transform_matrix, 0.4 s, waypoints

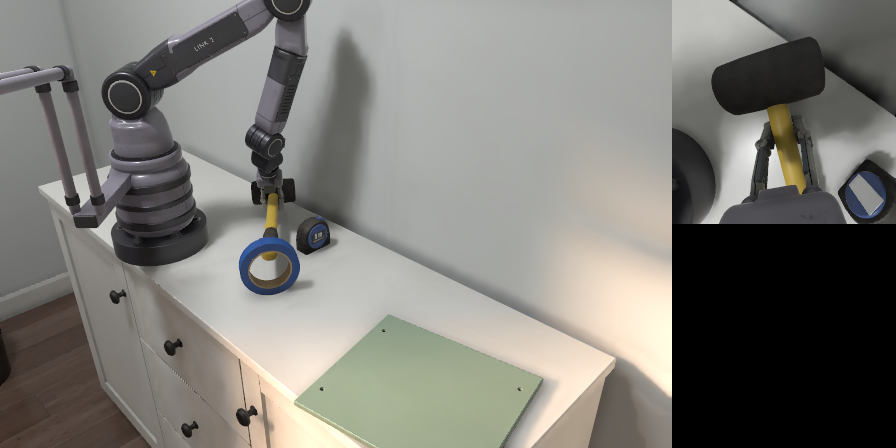R 242 75 53, -4 40 -92, 100 10 0, 22. Camera 441 -1123 644, -4 88 -47, 100 3 -3
matrix: -0.088 0.995 -0.036 0.242 0.912 0.095 0.398 0.075 0.400 0.002 -0.917 0.053; gripper: 0.022

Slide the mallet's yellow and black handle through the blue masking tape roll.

matrix: -0.238 0.966 -0.102 0.231 0.881 0.259 0.395 -0.055 0.408 0.004 -0.913 0.055; gripper: 0.000
